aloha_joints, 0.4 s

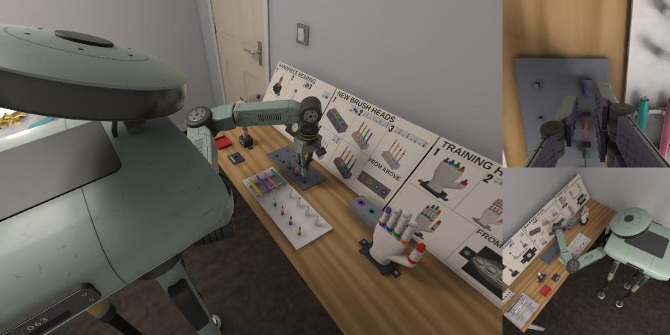R joints -70 100 80 113 77 96 52, 658 91 82, 0 1 -100, -99 12 0, 16. Torso joints 602. Base. Camera 123 -383 723, 40 63 -67, 81 -58 -7
[-1.216, 1.738, 1.395, 1.981, 1.351, 1.667, 0.903, 0.13, 0.602, 0.000, 0.000, 0.000]

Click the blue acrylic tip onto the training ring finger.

[-1.215, 1.705, 1.447, 2.000, 1.401, 1.631, 0.895, 0.13, 0.603, 0.000, 0.000, 0.000]
